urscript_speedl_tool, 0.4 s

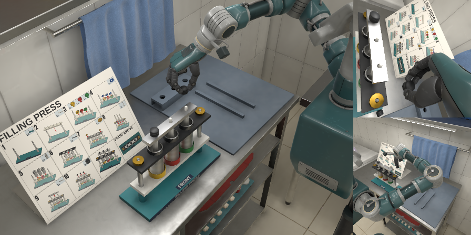R 13 767 953, 0 100 0, -98 0 -18, 15, tips 15 32 124, 24 60 125, 6 63 125, -10 43 56, -22 42 51. Base. Camera 1036, -1 68 73, 100 1 0

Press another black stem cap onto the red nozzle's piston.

speedl(in_tool([0.138, 0.087, -0.055, -0.01, -0.01, -0.72]), a=5)
rq_move(255)
set_thumb([0.000, 0.000, 0.000])
set_index([0.000, 0.000, 0.000])
set_middle([0.000, 0.000, 0.000])
set_ring([0.000, 0.000, 0.000])
set_little([0.000, 0.000, 0.000])
set_base([0.000, 0.000, 0.000])
